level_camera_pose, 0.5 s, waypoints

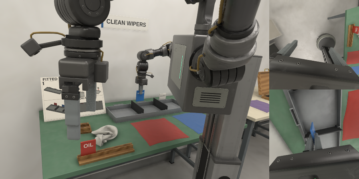R 73 430 1378, 0 100 -1, 46 0 -89, 5. L -91 164 338, 0 100 0, 1 0 100, 110. Base. Camera 583, 2 28 96, 100 -6 0
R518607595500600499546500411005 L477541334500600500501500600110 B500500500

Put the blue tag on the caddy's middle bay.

R528613622500600500546500411000
